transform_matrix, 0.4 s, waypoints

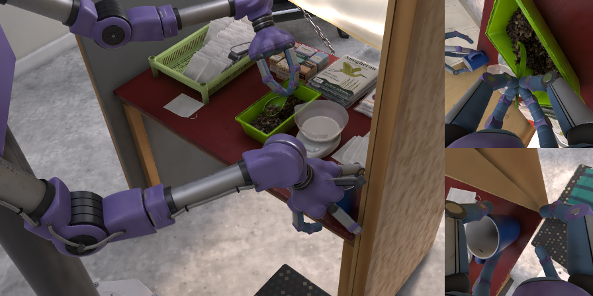R 743 -219 52, 52 11 -85, -82 -20 -53, 121, tips 0 -76 179, 65 0 179, 0 65 179, -69 1 179. L 751 166 104, 12 -67 -73, -53 58 -62, 5, tips 0 13 175, 13 -1 175, 3 -12 174, -10 1 173. Camera 414 -888 969, 9 71 -69, 97 -22 -10
right matrix: 0.224 -0.824 0.520 0.743 -0.974 -0.197 0.108 -0.219 0.013 -0.531 -0.847 0.052; gripper: 0.121; thumb: 0.000 -0.076 0.179; index: 0.065 0.000 0.179; middle: 0.000 0.065 0.179; ring: -0.069 0.001 0.179
left matrix: -0.836 -0.534 0.122 0.751 -0.467 0.578 -0.669 0.166 0.287 -0.617 -0.733 0.104; gripper: 0.005; thumb: 0.000 0.013 0.175; index: 0.013 -0.001 0.175; middle: 0.003 -0.012 0.174; ring: -0.010 0.001 0.173

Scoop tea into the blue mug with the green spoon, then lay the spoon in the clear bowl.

right matrix: 0.227 -0.824 0.519 0.743 -0.974 -0.202 0.105 -0.219 0.018 -0.529 -0.848 0.051; gripper: 0.117; thumb: 0.000 -0.071 0.179; index: 0.066 0.000 0.179; middle: 0.000 0.066 0.179; ring: -0.065 -0.001 0.179
left matrix: -0.715 -0.690 0.112 0.751 -0.469 0.355 -0.809 0.180 0.518 -0.631 -0.577 0.117; gripper: 0.000; thumb: -0.002 0.010 0.174; index: -0.002 0.000 0.165; middle: -0.002 0.006 0.162; ring: 0.009 -0.008 0.159
